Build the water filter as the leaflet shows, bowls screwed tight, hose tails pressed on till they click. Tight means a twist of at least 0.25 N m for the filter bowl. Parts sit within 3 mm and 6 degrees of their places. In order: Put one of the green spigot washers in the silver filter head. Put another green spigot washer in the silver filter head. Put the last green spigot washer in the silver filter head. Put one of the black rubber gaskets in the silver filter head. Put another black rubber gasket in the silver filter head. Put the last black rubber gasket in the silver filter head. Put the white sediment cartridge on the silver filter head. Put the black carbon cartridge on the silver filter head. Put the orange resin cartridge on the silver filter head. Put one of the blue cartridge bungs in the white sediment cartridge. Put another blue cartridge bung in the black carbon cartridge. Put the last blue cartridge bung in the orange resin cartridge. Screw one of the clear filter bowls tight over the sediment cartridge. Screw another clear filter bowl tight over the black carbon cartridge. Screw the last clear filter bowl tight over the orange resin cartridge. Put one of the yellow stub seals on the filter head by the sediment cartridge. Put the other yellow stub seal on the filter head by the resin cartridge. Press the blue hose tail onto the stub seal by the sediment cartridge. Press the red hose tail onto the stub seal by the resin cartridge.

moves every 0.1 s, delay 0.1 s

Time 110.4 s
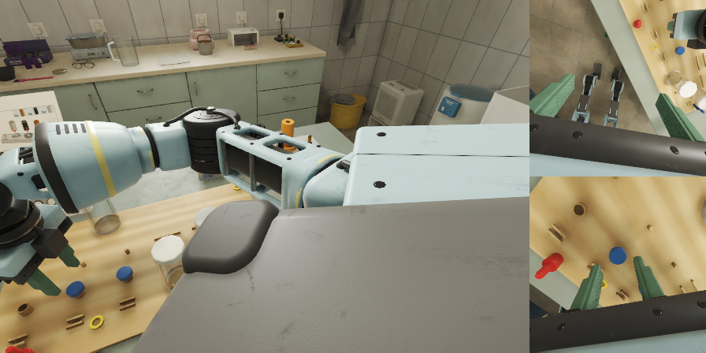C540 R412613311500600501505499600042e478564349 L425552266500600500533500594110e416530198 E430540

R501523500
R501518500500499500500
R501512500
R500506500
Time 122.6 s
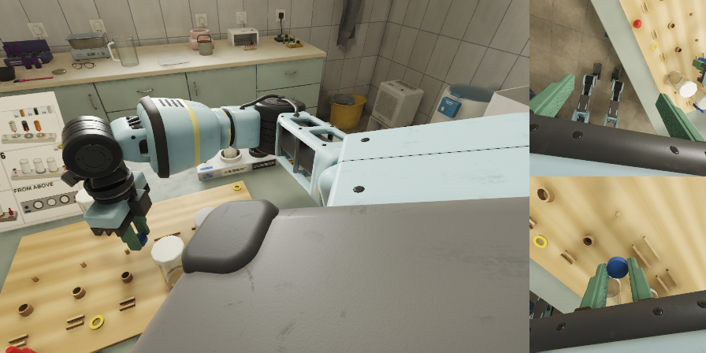C540 R442607334500600500505500600026e511563367 L425552266500600500533500594110e415530198 E430540

R531485541
R531486542500499500500
R531487542
R532488542
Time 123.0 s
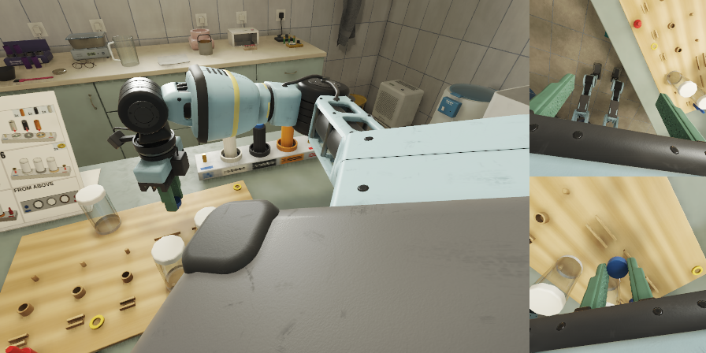C540 R456600353500600500504500600026e530556371 L425552266500600500533500594110e415530198 E430540

R532488542
R532489542
R531490542
R531490542
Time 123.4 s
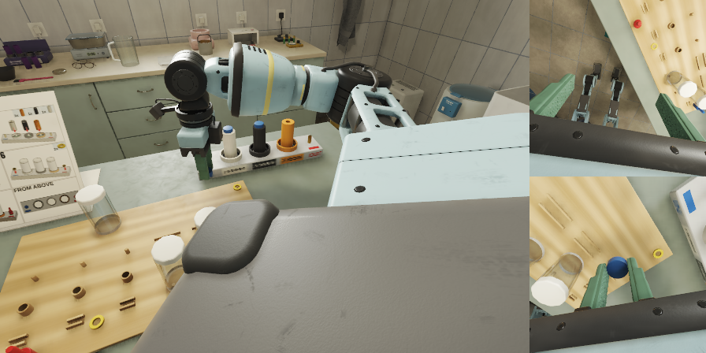C540 R470596372500600500504500600026e546551370 L425552266500600500533500594110e415530198 E430540

R532490542
R532490542
R532491541500500500500
R532491542
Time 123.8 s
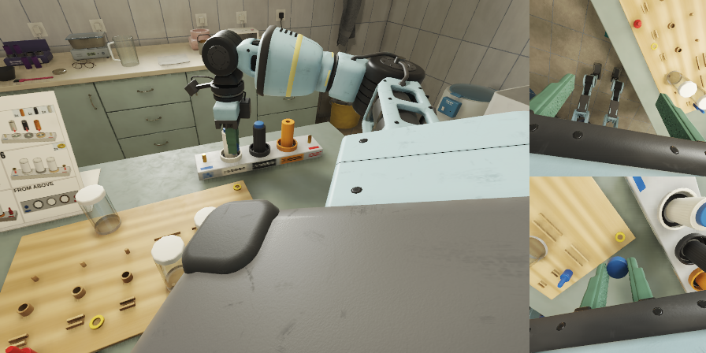C540 R484591391500600499504501600026e556547367 L425552266500600500533500594110e416530198 E430540

R531492542
R532492542
R532493542
R532493542
